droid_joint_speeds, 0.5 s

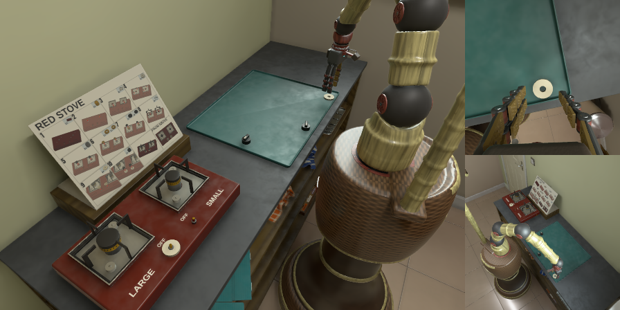R joints 72 21 34 86 0 39 -47, 215 -554 74, 0 0 -100, -42 -91 0, 62. Torso joints 257. Base. Camera 245 816 816, 24 -70 -67, -95 -31 -2

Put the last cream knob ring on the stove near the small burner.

[0.00, 0.11, 0.05, -0.04, 0.00, -0.12, 0.00, 0.53, 0.000, 0.000, 0.000, 0.000]
